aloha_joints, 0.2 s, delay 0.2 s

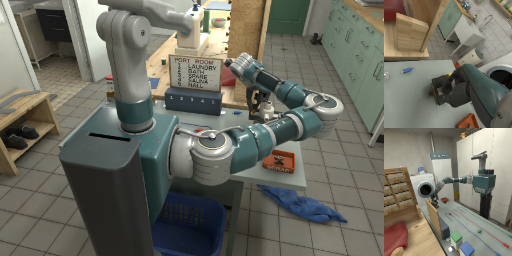R joints 93 53 -87 101 56 -96 91, 595 -265 1006, 0 1 -100, 69 -72 -1, 12, tips 12 28 124, 16 67 125, 7 43 66, -10 40 59, -22 40 54. Torso joints 661. Base. Camera -380 -223 1558, 80 18 -58, 22 -98 0
[1.622, 0.925, -1.513, 1.764, 0.973, -1.682, 1.582, 0.13, 0.012, 0.028, 0.124, 0.016, 0.067, 0.125, 0.007, 0.043, 0.066, -0.010, 0.040, 0.059, -0.022, 0.040, 0.054, 0.661, 0.000, 0.000, 0.000]

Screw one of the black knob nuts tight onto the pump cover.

[1.600, 1.127, -1.481, 1.790, 1.202, -1.160, 0.702, 0.13, 0.013, 0.027, 0.124, 0.017, 0.067, 0.125, 0.007, 0.043, 0.065, -0.010, 0.041, 0.059, -0.021, 0.039, 0.053, 0.660, 0.000, 0.000, -0.001]
